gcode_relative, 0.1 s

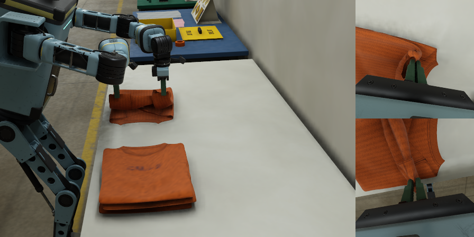R 328 -48 899, 0 6 -100, 0 -100 -6, 8. L 525 -50 900, -1 4 -100, 0 -100 -4, 3. Base. Camera 532 -1828 1584, 3 91 -41, 100 -4 -3

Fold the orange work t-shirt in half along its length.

T1 G91 G1 X0.3 Y-3.1 Z-5.3 A0.0 B0.0 C0.0 S7.2
T2 G91 G1 X0.1 Y-3.1 Z-5.9 A0.0 B0.0 C0.0 S0.7
